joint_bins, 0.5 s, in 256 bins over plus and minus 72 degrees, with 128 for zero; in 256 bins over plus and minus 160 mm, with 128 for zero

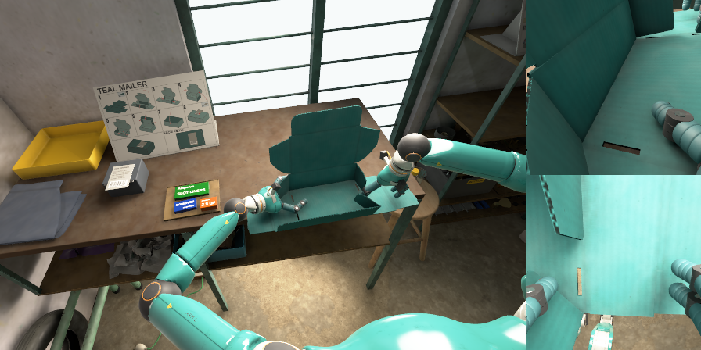R joints 117 69 -68 106 -88 88 -32, 550 -156 856, 17 6 -98, 11 -99 -5, 99, tips 0 -58 146, 12 58 146, -12 58 147. L joints 74 70 -43 100 -55 27 -158, 620 96 844, 41 -87 -29, -91 -34 -25, 68, tips 0 43 145, 12 -42 146, -12 -42 147. Torso joints 309. Base. Camera 31 228 1562, 69 -3 -72, -11 -99 -7

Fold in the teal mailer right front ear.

132 119 126 129 130 137 132 204 128 127 128 128 128 128 128 128 128 128 128 128 128 128 128 128 141 128 128 128 128 128 128 128 128 128 128 128 128 128
